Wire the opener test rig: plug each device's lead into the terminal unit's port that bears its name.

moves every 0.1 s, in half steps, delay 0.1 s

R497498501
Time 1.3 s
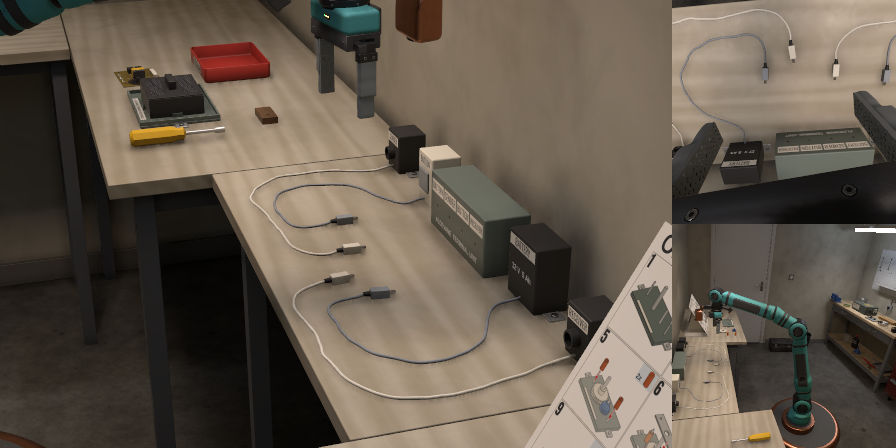C524 R502613597500600500459500591110

R483504503501502496500
R464514507503508492500
R431528513505514486500
R401542517506520480500
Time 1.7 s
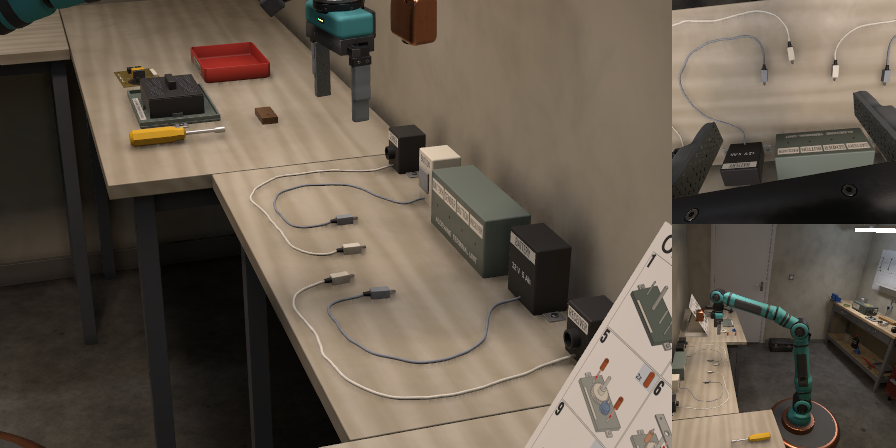C524 R499615597502600501461500592110

R384552521506522477500
R376556522508524474500
R384554521508524474500
R397548517508524474500
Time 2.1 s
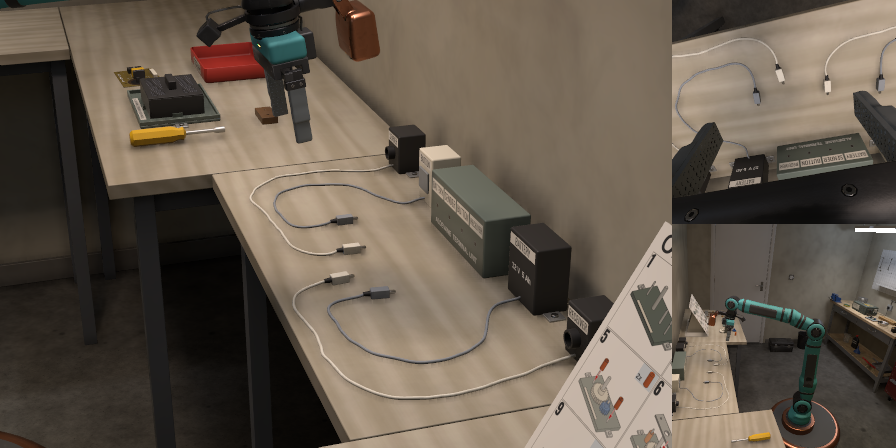C524 R482623601515599503472501596110

R418538514506522477500
R439528512506520480500
R461516507505514486500
hold
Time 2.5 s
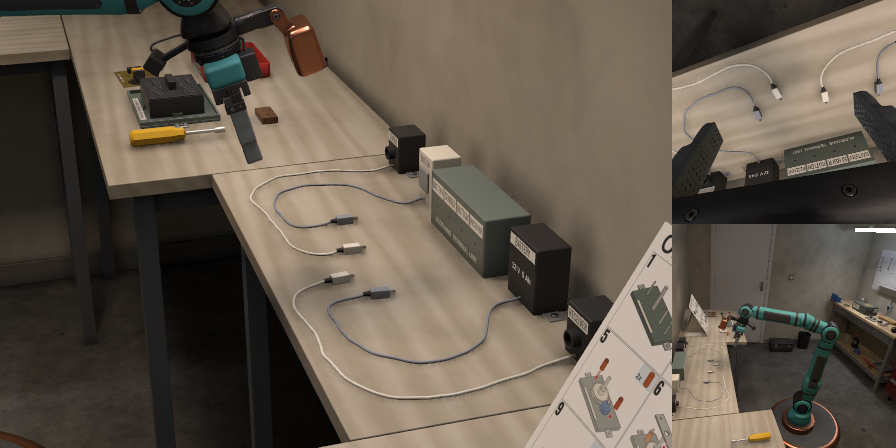C524 R469629603528596504484500599110

R490502500501504496500
hold
hold
hold
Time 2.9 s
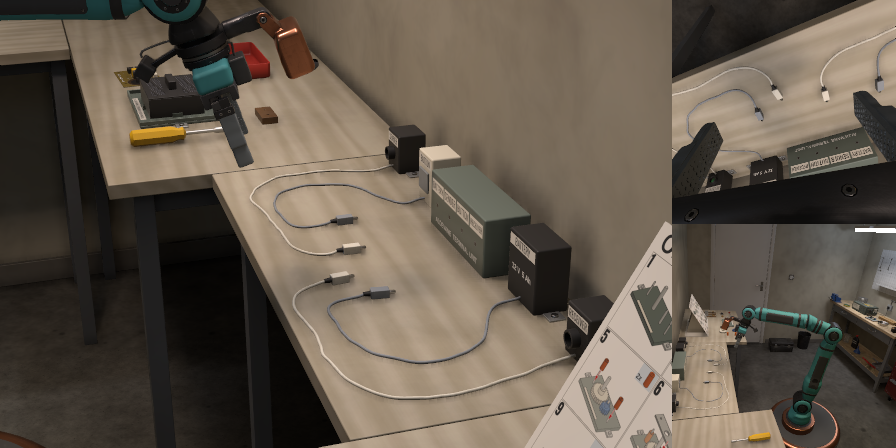C524 R468630603530595504487500599110

hold
hold
R497496501
hold
R496496499
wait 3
R501500503500500500460
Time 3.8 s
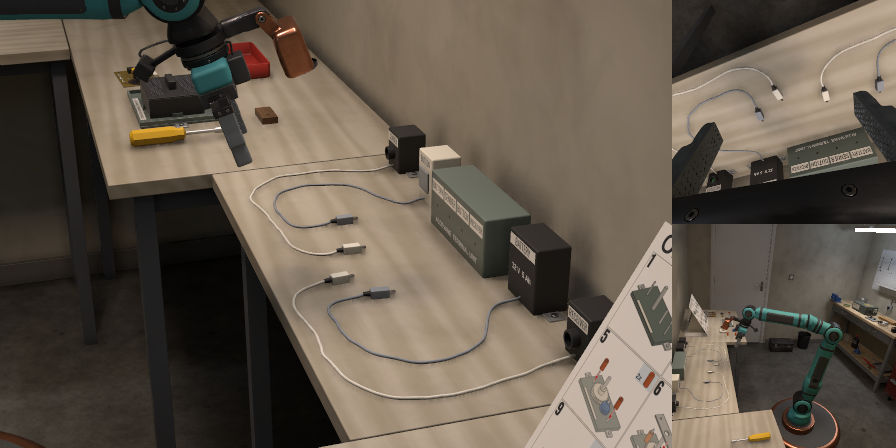C524 R467630603530595504487500599110

R512514511501498498460
R530532520501496496460
R550560534503494492460
R568580546502492489474
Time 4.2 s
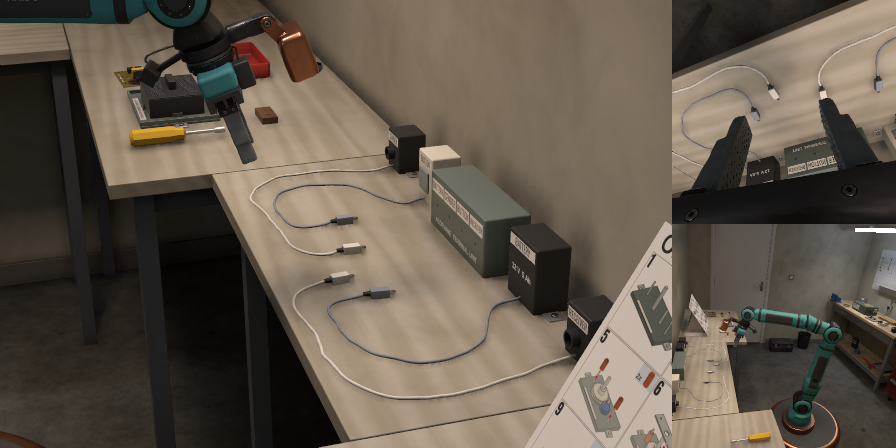C524 R470633605531595504486500599047

R578594556502492489500
R583602559502492489500
R584602557503492488500
R580598557503492488500
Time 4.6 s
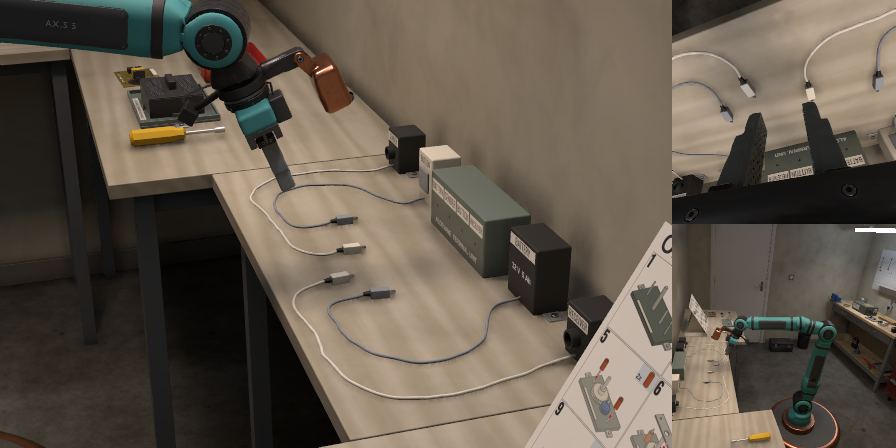C524 R483648614536593507482500598032

R572584551502492487500
R560572543502492489500
R545554533501494491500
R532538524
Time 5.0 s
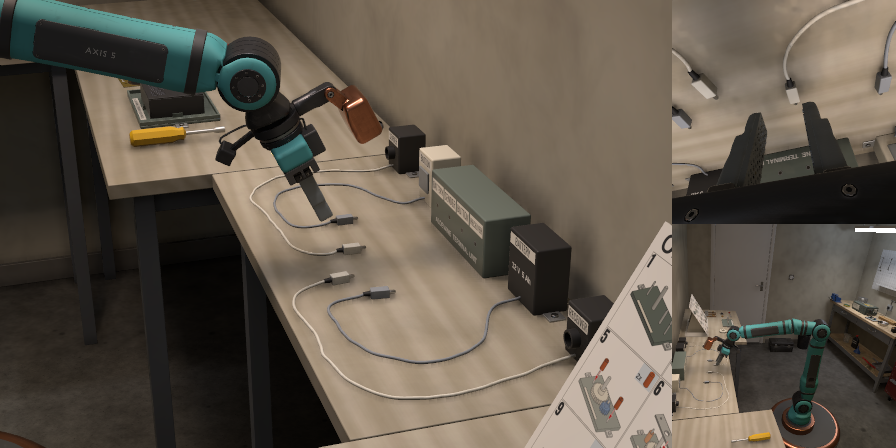C524 R495662621541591510477500597032

R517520514
hold
hold
hold
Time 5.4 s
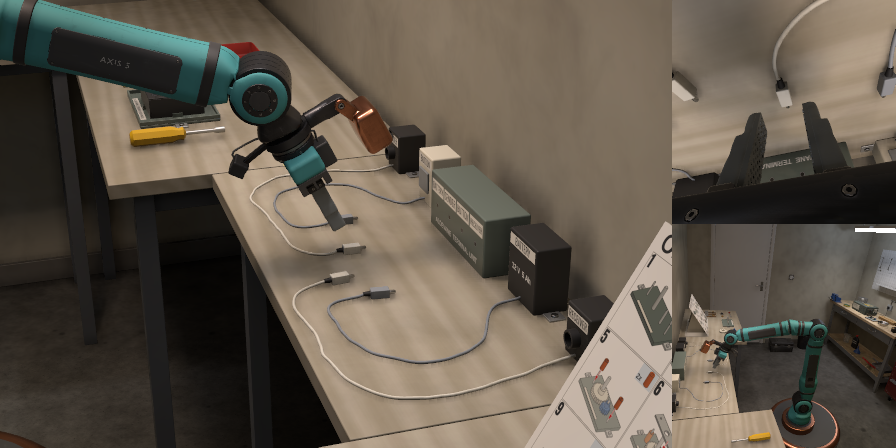C524 R498666624542590510476500597032

R506512502
R512526503
R518540505500498500500
R518542505
R515540506
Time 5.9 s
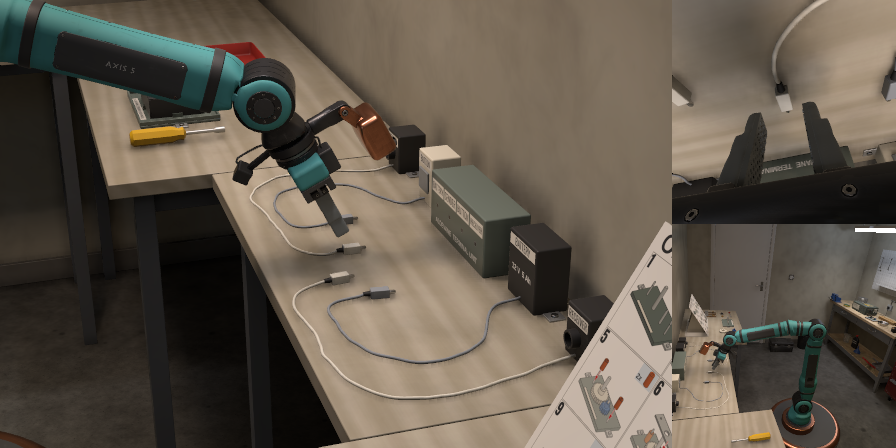C524 R500670624542590510476500597032

R514534505
R511526505
R508520503
hold
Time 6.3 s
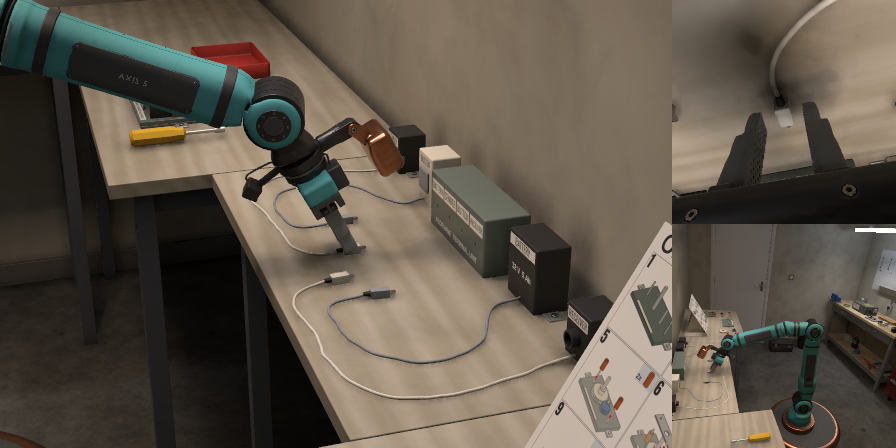C524 R503676625542590511475500597032

R502504501
hold
R499498502501500498468
hold
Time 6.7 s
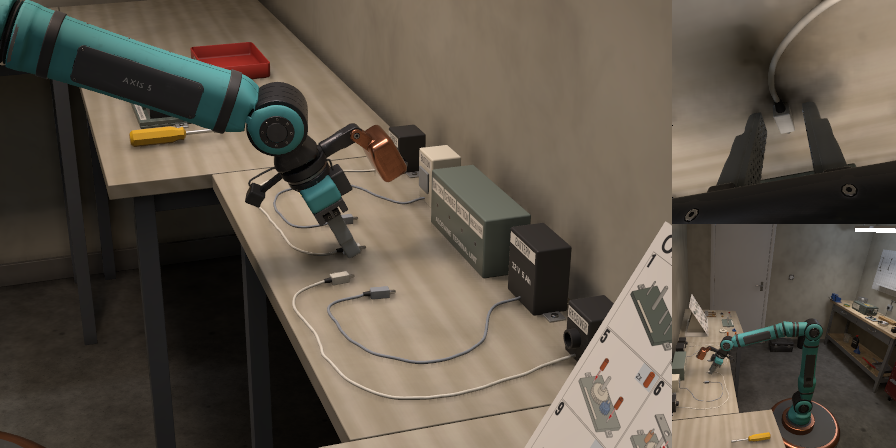C524 R503678625542590511475500597032

hold
R497498501500500500500
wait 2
R506478502
R517458504
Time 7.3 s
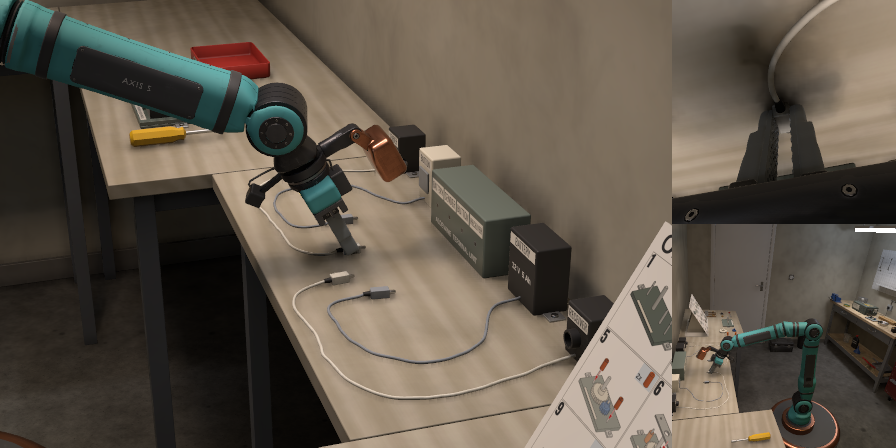C524 R503678625543590511475500597012

R534432506500498500500
R554418510
R576428513
R592450517500498500500
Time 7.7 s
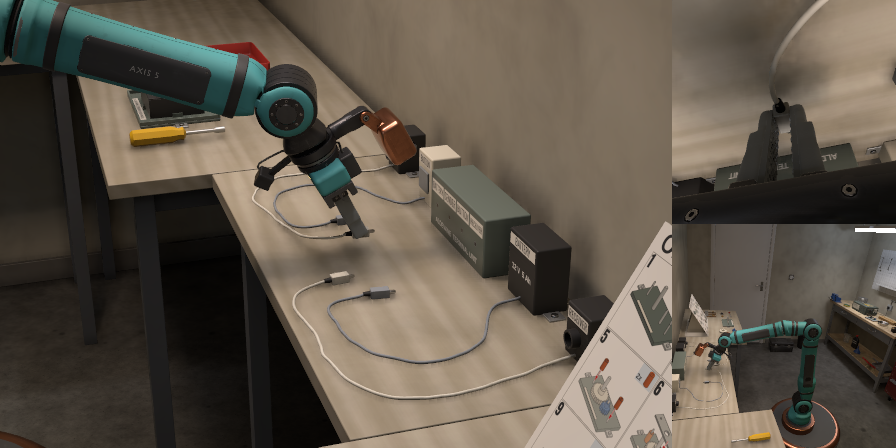C524 R508670626542590511475500597012

R599482519501496498500
R594502518
R578514517
R562520516499498497500
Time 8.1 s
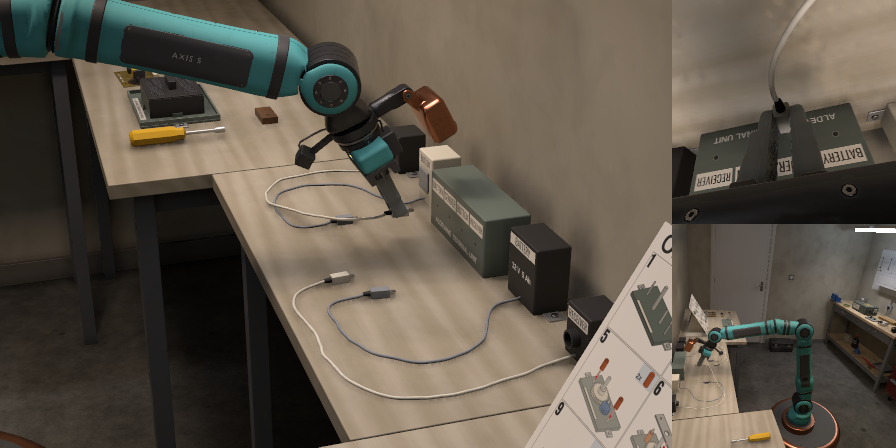C524 R523664628542590512473500596012

R544520513
R529516510
R517508507
R506502502500500500500
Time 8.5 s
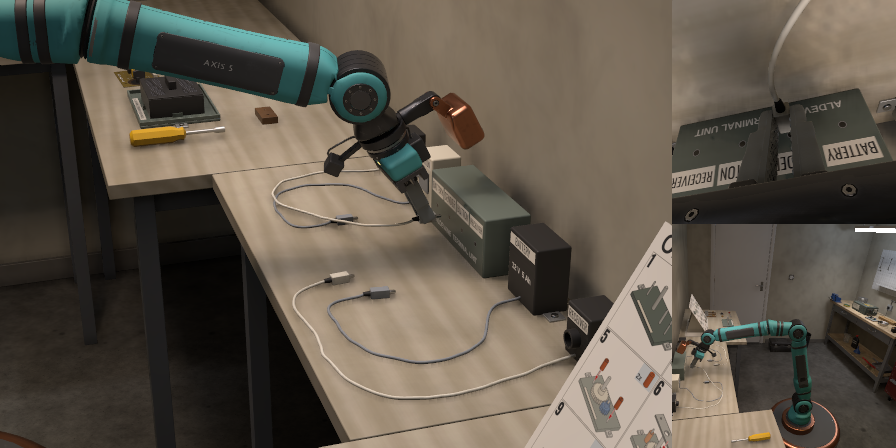C524 R532668630543590512472500596012

hold
R497498501
hold
hold
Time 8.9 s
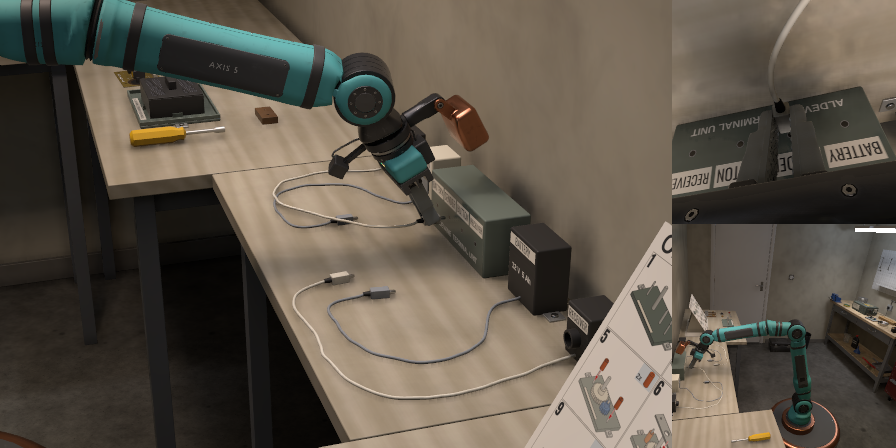C524 R533669630543590512472500596012

hold
R499498502
R503498502
R507498505
R509498504
R511496505
